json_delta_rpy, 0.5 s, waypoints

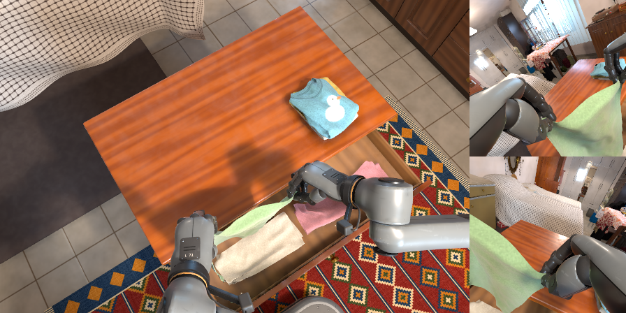R 472 -110 1003, 7 37 -92, 100 3 9, 0, tips 17 47 121, 24 55 125, 6 53 124, -13 48 121. L 485 99 1087, 15 -20 -97, -88 42 -22, 0, tips 15 -47 120, 24 -54 124, 6 -56 124, -13 -50 121. Base. Camera 348 119 1834, 31 -18 -93, -53 -85 -1

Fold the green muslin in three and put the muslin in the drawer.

{"right": {"position": {"x": 3.2, "y": -7.1, "z": 16.1}, "rotation": {"roll": -8.4, "pitch": -1.5, "yaw": -1.8}, "thumb": {"thumb_x": 4.1, "thumb_y": 23.8, "thumb_z": -12.9}, "index": {"index_x": -2.0, "index_y": -21.5, "index_z": -10.2}, "middle": {"middle_x": 0.0, "middle_y": -7.3, "middle_z": -4.0}, "ring": {"ring_x": -0.1, "ring_y": 0.6, "ring_z": 0.0}}, "left": {"position": {"x": 0.2, "y": 2.4, "z": -14.6}, "rotation": {"roll": 3.4, "pitch": 0.7, "yaw": 10.5}, "thumb": {"thumb_x": 5.0, "thumb_y": -21.4, "thumb_z": -11.0}, "index": {"index_x": -0.9, "index_y": 16.6, "index_z": -7.9}, "middle": {"middle_x": 0.0, "middle_y": 8.4, "middle_z": -4.6}, "ring": {"ring_x": -0.1, "ring_y": 0.1, "ring_z": 0.0}}, "base": {"forward": -0.1, "left": 0.0, "turn_left": 0.0}}
